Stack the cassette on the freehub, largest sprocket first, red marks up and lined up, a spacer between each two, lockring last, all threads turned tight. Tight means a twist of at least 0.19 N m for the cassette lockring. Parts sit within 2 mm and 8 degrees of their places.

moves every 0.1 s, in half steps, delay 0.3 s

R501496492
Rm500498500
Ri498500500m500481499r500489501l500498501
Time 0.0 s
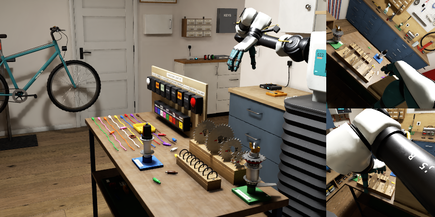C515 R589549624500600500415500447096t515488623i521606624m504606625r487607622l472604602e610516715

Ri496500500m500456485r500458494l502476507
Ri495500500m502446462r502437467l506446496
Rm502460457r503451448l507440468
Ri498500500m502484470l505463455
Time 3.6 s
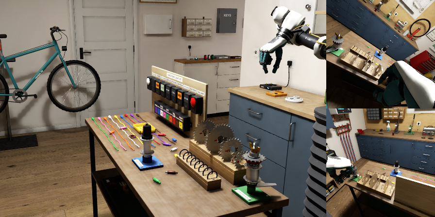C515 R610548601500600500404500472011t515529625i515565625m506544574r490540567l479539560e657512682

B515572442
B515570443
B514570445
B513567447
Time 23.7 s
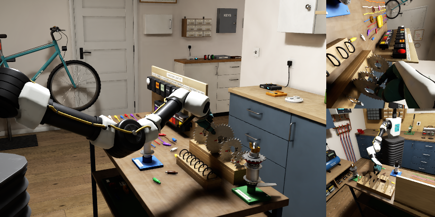C515 R547604569564571530461497592000t515538625i516557626m506544574r490540567l479539560e470580479

Rt503526488i505476488m500500497r500500497l500500497
Rt505534481i507469481m500500497
Rt504532483m500500497r500500497l501500497
Rt504532483i507468482m500500497r500500497
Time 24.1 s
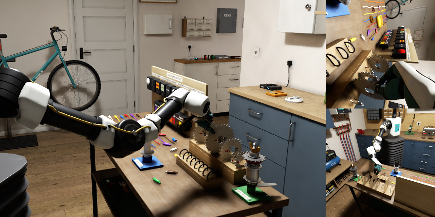C515 R547604569564571530461497592000t515541625i516553626m506544574r490540566l479539560e470580479

Rm500500497r500500497l501501498
Rm500500497r500500497l500500498
hold
R497488497m500500497r500500497l500500498
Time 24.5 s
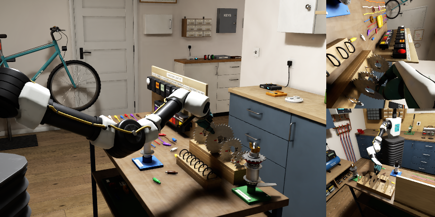C515 R547604569564571530461497592000t515543624i516553625m506544570r490540562l479539556e470580479

R497478497
R497462497m500500497r499501498l500501498
R496450498
R490440500495500497500
R479436506484502490500m500501499r500501499l500501499
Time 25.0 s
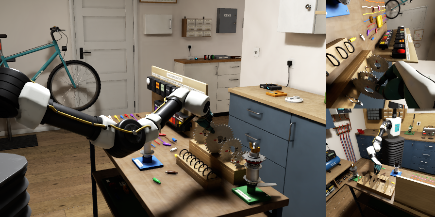C515 R547603569564571530461497592000t515543624i516553625m506544566r491540558l479539553e471580479

R467446514476504483500
R457462517471506480500
R451478516468508480500r500502499l500501500
R447484514465508479500
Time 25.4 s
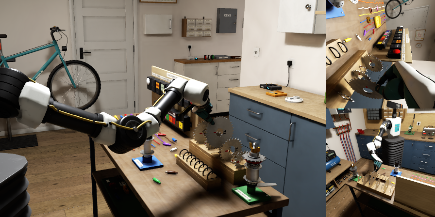C515 R547595569564571528461499592000t515543624i516553625m506544564r490541557l479540552e471577482

R439488513465508479500
R430490512465508479500
R424494515464508480500
R417498518462506479500
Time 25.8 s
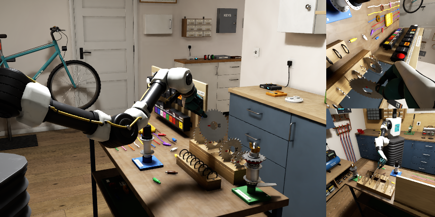C515 R538588572575565509467526591000t515543624i516553625m506545563r490543556l478542551e463579493

R410502519464502480500
R404502518464502480500
R404500515464502480500
R404500515462502479500
